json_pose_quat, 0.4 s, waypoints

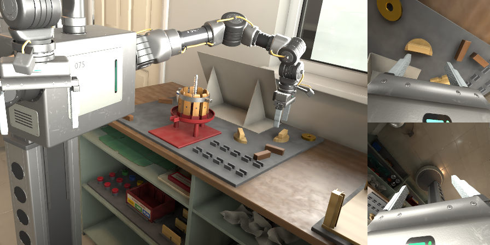R 300 -319 327, 0 0 -100, -57 -82 0, 110. L 506 628 100, -1 -1 -100, -5 -100 1, 86. Base. Camera 825 -715 598, -46 81 -38, 85 52 8
{"right": {"position": [0.300, -0.319, 0.327], "rotation": [0.002, -0.954, 0.299, 0.000], "gripper": 0.110}, "left": {"position": [0.506, 0.628, 0.100], "rotation": [0.004, 1.000, -0.025, -0.003], "gripper": 0.086}, "base": [0.000, 0.000, 0.000]}

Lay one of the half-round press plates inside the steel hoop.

{"right": {"position": [0.300, -0.320, 0.327]}, "left": {"position": [0.507, 0.662, 0.069], "rotation": [0.001, 1.000, -0.024, -0.001]}}
